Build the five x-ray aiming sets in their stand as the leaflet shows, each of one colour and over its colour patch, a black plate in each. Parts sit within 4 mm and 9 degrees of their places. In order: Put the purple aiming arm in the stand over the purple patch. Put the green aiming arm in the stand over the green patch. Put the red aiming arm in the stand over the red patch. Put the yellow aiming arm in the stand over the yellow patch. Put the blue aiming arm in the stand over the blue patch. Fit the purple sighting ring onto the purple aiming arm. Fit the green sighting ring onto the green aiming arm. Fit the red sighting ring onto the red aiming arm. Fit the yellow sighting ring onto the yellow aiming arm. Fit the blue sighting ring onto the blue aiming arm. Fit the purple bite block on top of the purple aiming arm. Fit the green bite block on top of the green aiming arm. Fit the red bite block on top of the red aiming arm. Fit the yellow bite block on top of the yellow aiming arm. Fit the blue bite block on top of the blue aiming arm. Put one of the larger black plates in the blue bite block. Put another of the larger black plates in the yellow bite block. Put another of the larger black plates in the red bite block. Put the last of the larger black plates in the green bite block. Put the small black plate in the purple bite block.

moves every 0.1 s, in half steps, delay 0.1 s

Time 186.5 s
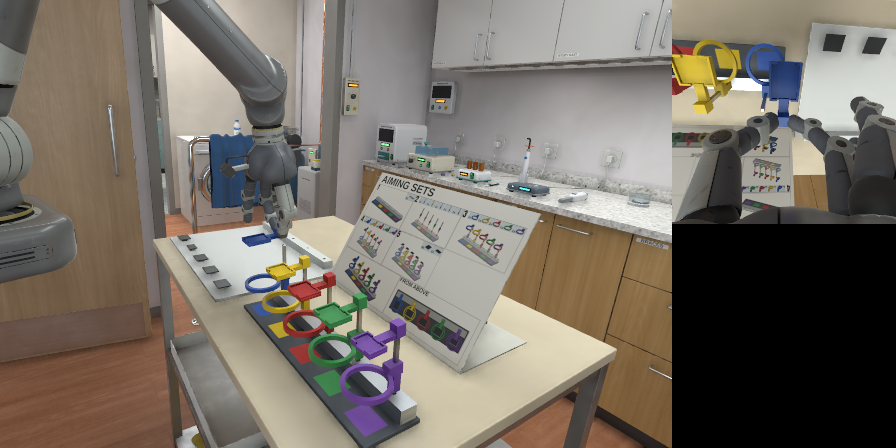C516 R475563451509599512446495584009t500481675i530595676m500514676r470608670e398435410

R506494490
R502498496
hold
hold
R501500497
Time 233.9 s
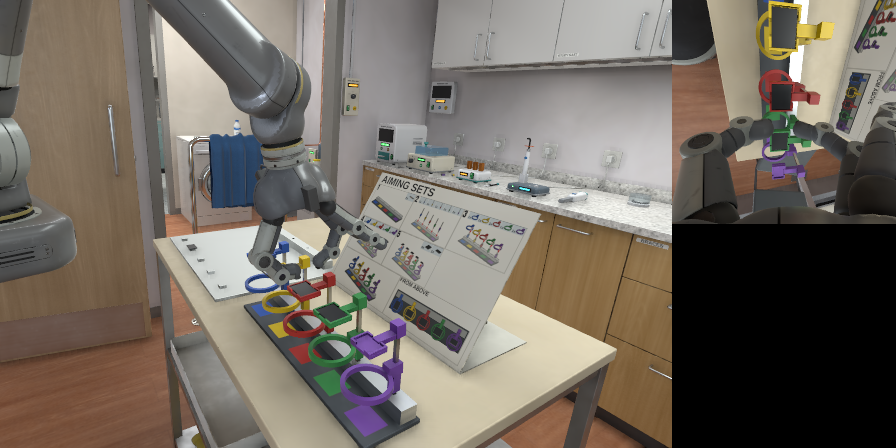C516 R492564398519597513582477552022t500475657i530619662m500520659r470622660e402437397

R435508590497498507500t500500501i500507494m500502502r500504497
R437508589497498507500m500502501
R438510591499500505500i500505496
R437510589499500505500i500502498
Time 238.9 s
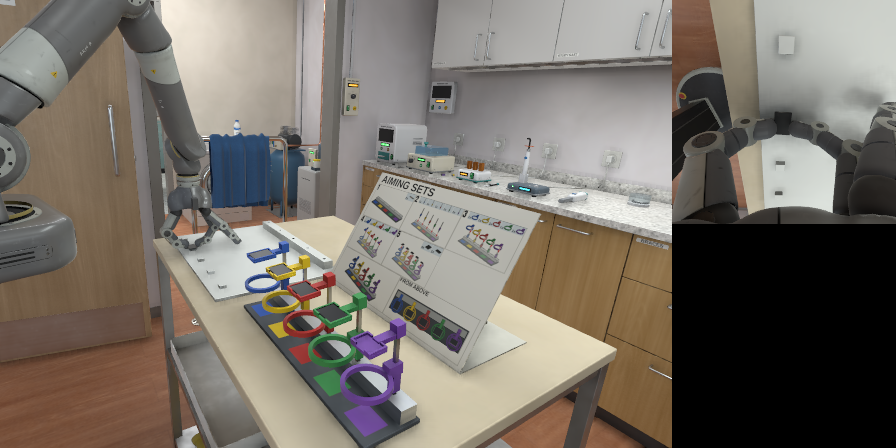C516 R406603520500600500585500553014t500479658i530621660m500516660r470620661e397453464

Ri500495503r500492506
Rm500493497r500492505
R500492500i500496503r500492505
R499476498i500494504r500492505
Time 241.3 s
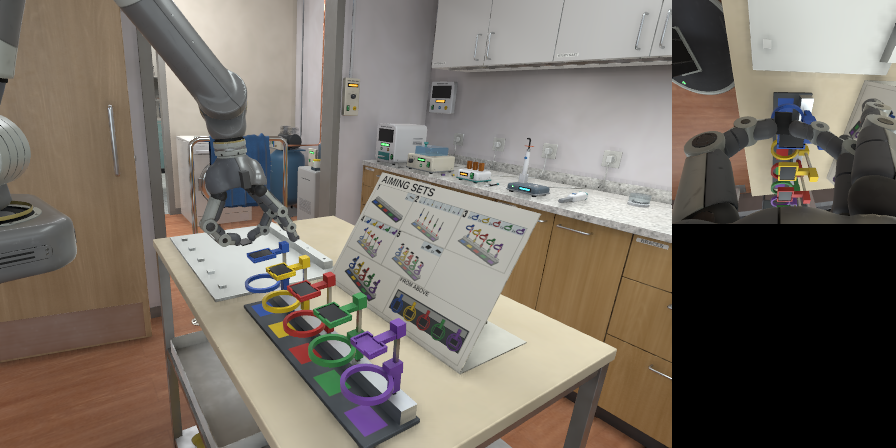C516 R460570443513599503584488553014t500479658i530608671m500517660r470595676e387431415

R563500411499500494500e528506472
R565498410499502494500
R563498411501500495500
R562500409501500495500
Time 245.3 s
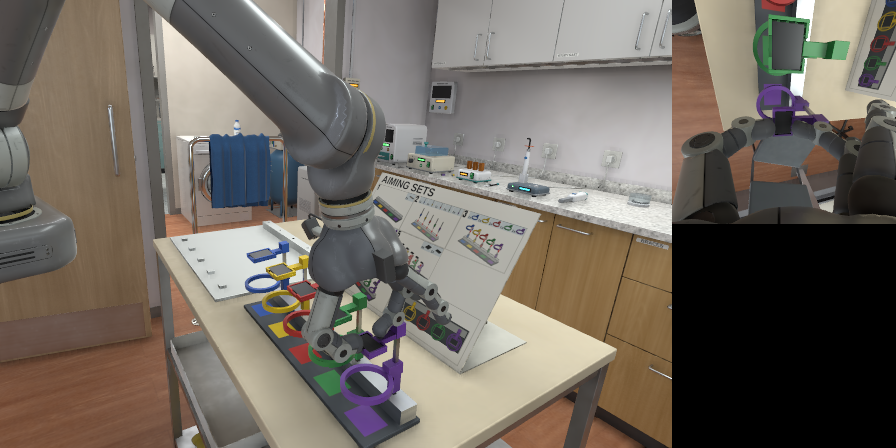C516 R515574364521597513582475552020t500477658i530614666m500520660r470607670e421453379

Ri500506495r500512490
Rr500510493
hold
R500498500r500503498
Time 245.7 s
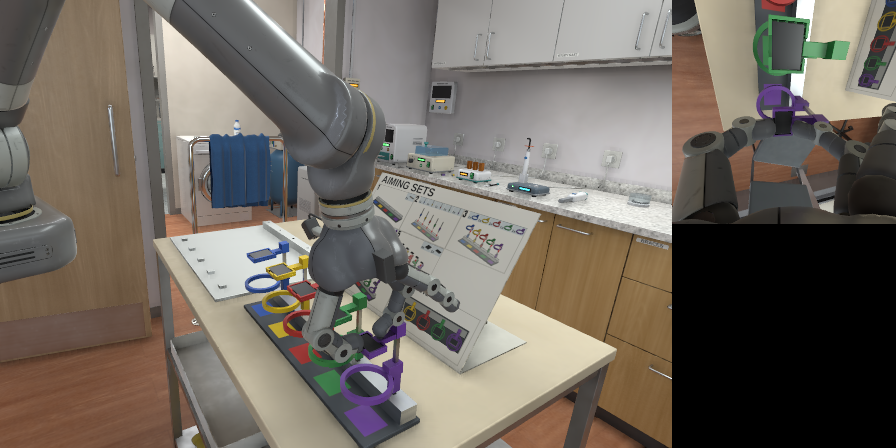C516 R515574364521597513582475552019t500478658i530625657m500520660r470622659e421453379

R500486500
R500470500t500496500m500504500
R496444500t500488500m500512500
R489422504t500483506m500520509
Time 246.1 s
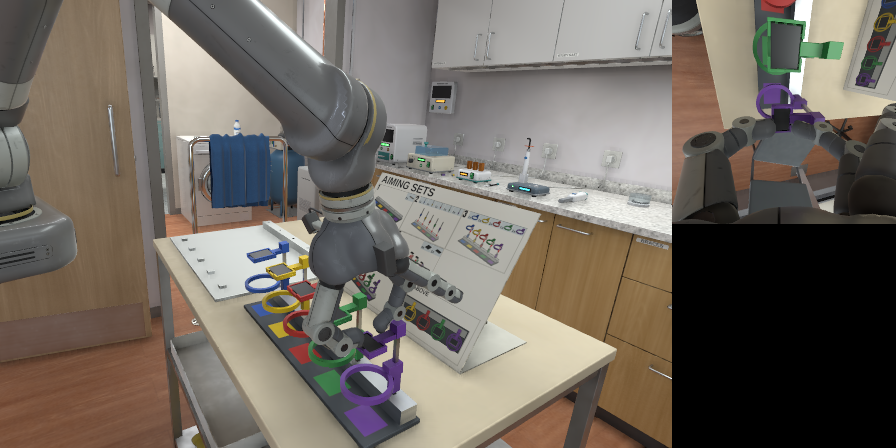C516 R515571364521597513582475552020t500477658i530625657m500521660r470625657e420452380

R468416509t500484508
R449420516t500489507m500511507
R441430519
R441440519
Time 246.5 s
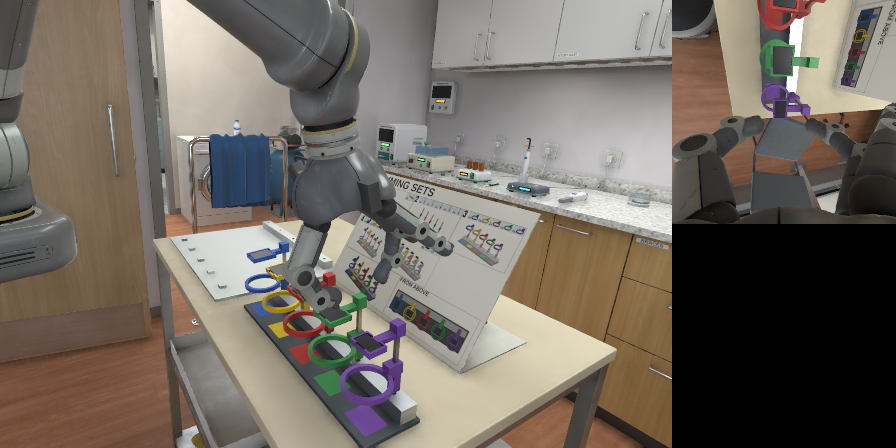C516 R509553366521597513582475552055t500461665i530625657m500539669r470625657e409443385

R452456517t500498501
R465468512t500500499
R478482506t500500499
R488490503t500499500
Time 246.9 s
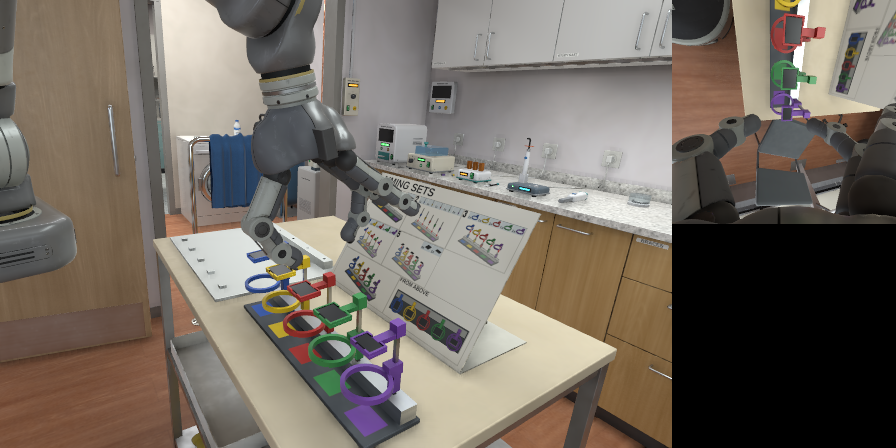C516 R498543370522597513582475552060t500458667i530625657m500540669r470625657e398436391

Rt500499500
hold
hold
hold
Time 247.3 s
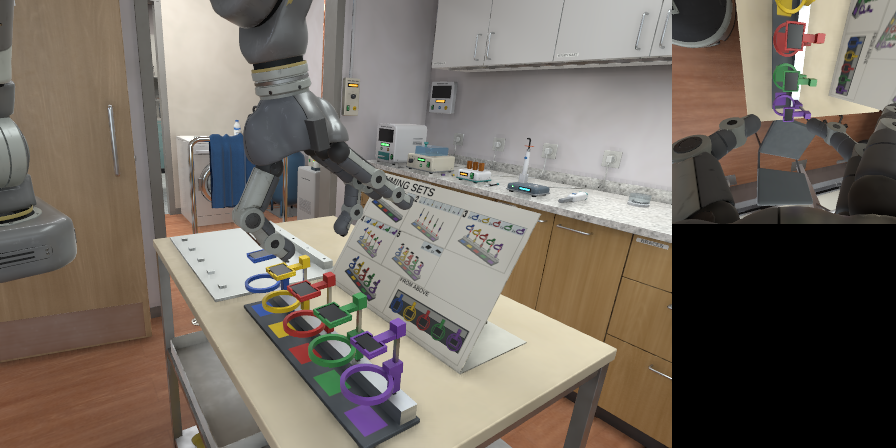C516 R496541370521597513582475552060t500457666i530625657m500540669r470625657e396436391

hold
hold
hold
hold
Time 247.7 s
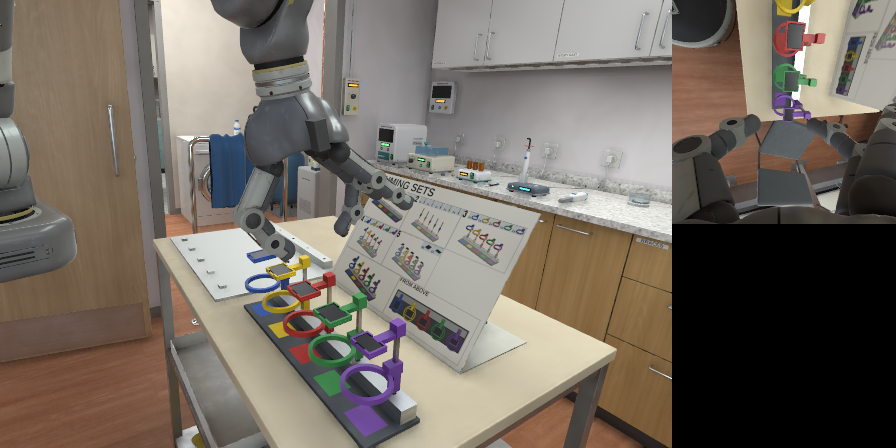C516 R496541370521597513582475552060t500457666i530625657m500540669r470625657e396436391

hold
hold
hold
hold
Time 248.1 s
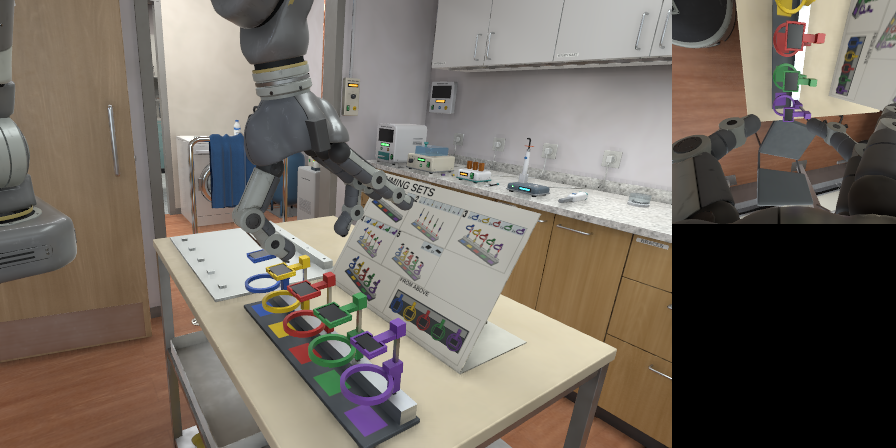C516 R496541370521597513582475552060t500457666i530625657m500540669r470625657e396436391

done
